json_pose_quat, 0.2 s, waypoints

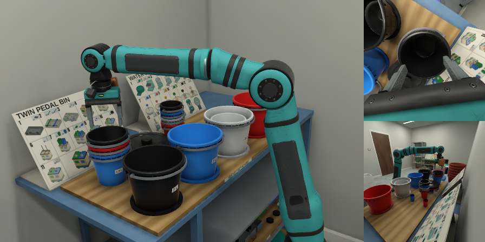R 702 225 237, 0 0 -100, 78 62 0, 86. Camera -248 1043 722, 56 -74 -37, -80 -59 -4
{"arm": {"position": [0.702, 0.225, 0.237], "rotation": [0.000, -0.433, -0.901, 0.001], "gripper": 0.086}}

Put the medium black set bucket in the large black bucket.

{"arm": {"position": [0.701, 0.224, 0.221], "rotation": [0.001, -0.437, -0.899, 0.001]}}
